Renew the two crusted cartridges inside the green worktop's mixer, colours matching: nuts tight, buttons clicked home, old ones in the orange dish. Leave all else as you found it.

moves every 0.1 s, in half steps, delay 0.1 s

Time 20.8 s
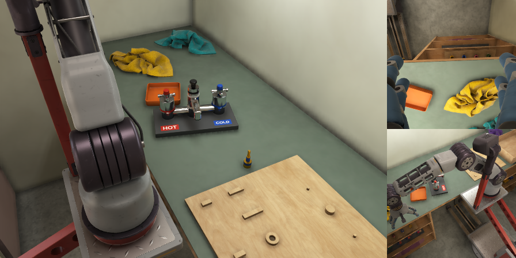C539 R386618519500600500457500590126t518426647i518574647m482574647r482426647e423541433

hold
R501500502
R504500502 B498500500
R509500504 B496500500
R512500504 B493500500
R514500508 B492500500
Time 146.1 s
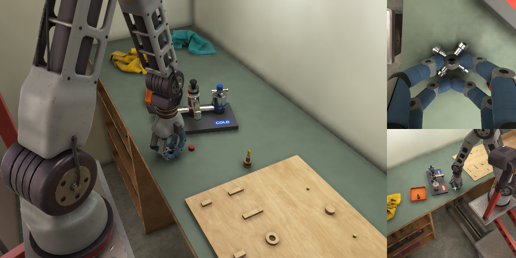C539 R478673427500600500572500570015t518485646i518517646m482505641r482494642e459523397

Rm500477486
hold
Rt500525487
R500490500
R500474500
R501452509
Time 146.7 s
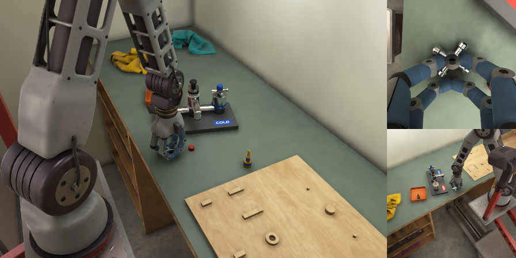C539 R478672426500600500572500570015t518486646i518517646m482504641r482495642e457521395

R500430523
R500422545
R499428567500498500500
R500438583
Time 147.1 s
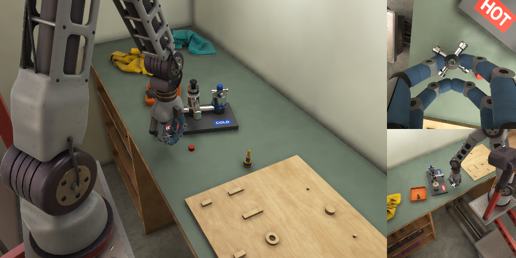C539 R478659431500600500572500570015t518486646i518517646m482504641r482495642e452517388

R500440587500498500500
R498442588500498500500
R499444590
R500450587
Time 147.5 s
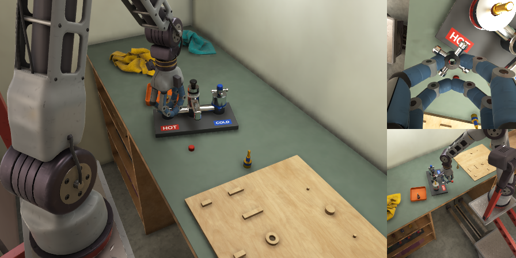C539 R477646449500600500571500571015t518486646i518517646m482504641r482495642e448517389

R500458583500498500500
R498478565
R499506536
R501518513
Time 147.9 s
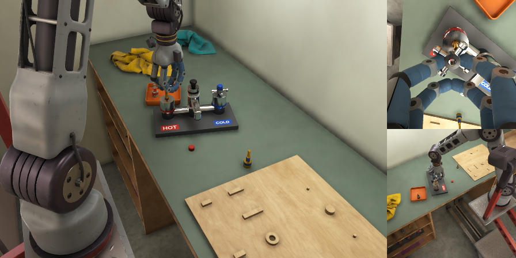C539 R477638466500600499570500572015t518486646i518517646m482504641r482495642e448519395

hold
hold
hold
R499506498
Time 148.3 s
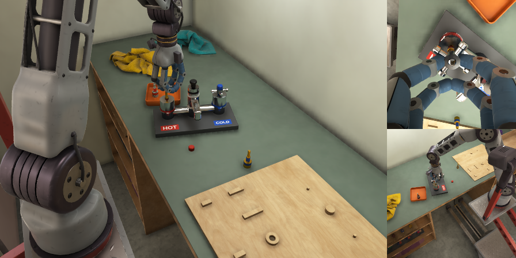C539 R477640467500600499570500572015t518486646i518517646m482504641r482495642e449521398

R498510497
R498516497
R499518498
R500522500
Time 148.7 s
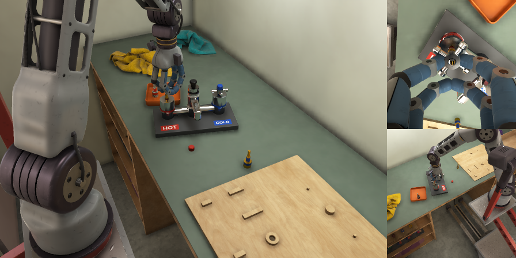C539 R477642467500600500570500572015t518486646i518517646m482504641r482495642e449521398

R500522500
R500524500
R500524500500500500500
R500524500
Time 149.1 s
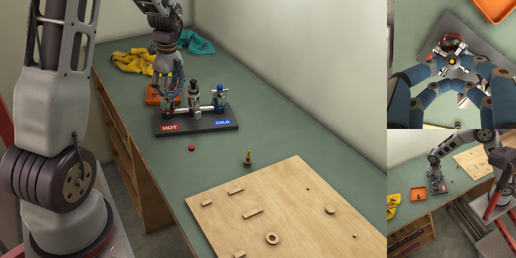C539 R477646467500600500570500572015t518486646i518517646m482504641r482495642e450522400

R499522498
R499516498
hold
hold
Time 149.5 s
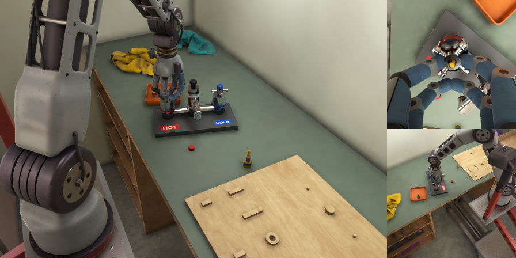C539 R477648467500600501570500572014t518486646i518517646m482504641r482495642e450523401

R500506500
R500504500t500519491i500471486m500482490r500518490
R500504500t500507497i500489496m500494497r500507497
R500502500t500499500i500500501m500500501r500500501
Ri500501500m500501500r500499500
hold
Rt500500499i500500499m500500499r500500499
Rt500498500i500502500m500502500r500498500
Rt500494500i500505500m500509501r500491501
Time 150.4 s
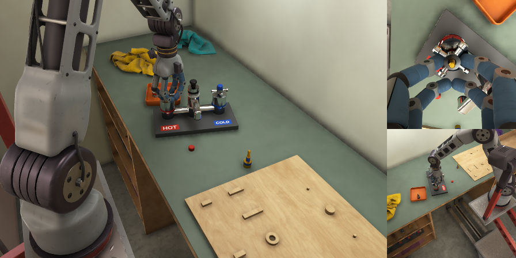C539 R477648467500600500570500572020t518483646i518519646m482507642r482492642e450523401

Rt500493501i500507500m500512503r500489503
Ri500505500m500512503r500489503
R500490500t500499501i500501501m500508503r500492503
R500472500i500498500m500505501
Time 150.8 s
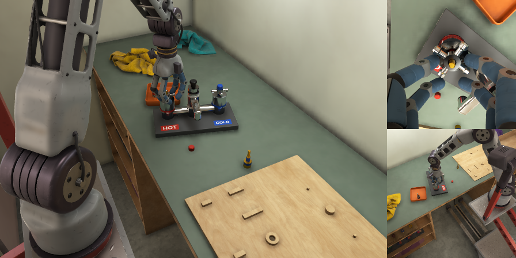C539 R477648467500600500570500572033t518476647i518525646m482519645r482481645e450523402

R502444496m500503501
R505420492i500498500
R516424473t500501499r500501500
R532454445i500499500m500500501r500499500
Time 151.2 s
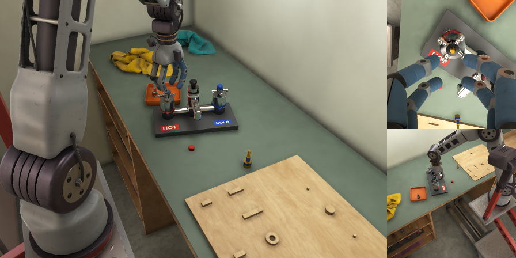C539 R477636466500600500570500572030t518477647i518523646m482522646r482478647e448520395

R544496423i500499500r500499500
R547532417m500499500r500499500
R547552417
R547558417r500501500
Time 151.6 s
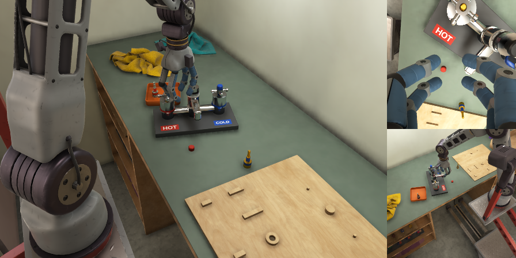C539 R487637450500600500570500572028t518478646i518522646m482522647r482477647e449516386

R543564421
R538576429
R532584445
R522590460
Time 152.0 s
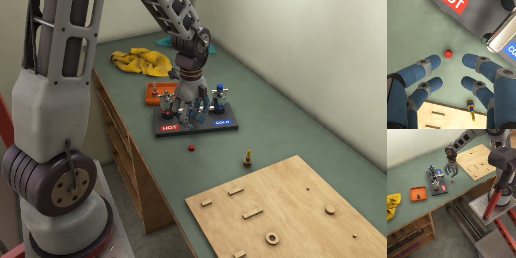C539 R495651434500600500570500572028t518478646i518522646m482522647r482478647e456517385

R511578476
R505558490500500500500
R501532497
R500514500
